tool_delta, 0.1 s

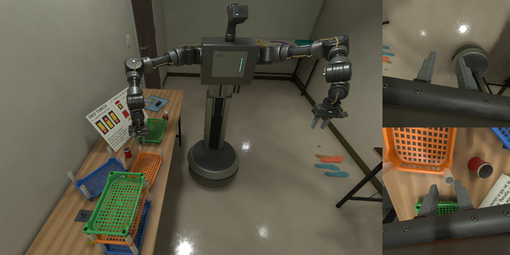R -307 809 812, -8 100 -2, -98 -8 -17, 30. L 658 607 733, 1 100 0, -99 1 13, 36. Base. Camera 943, 1 65 76, 100 -1 0

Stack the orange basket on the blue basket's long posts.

R498488496493501483500 L500500500 B500500500
